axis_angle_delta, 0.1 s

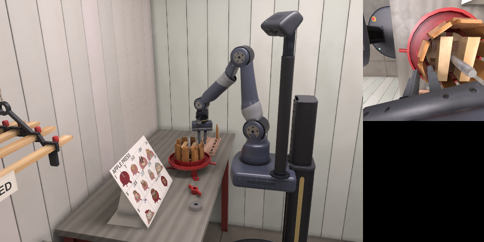R 355 -74 170, 1 1 -100, 95 31 1, 20. Base. Camera 20 1513 817, 26 -92 -31, -96 -26 -3

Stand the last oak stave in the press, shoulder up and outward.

position: 0.0 0.0 0.3
base: 0.0 0.0 0.0
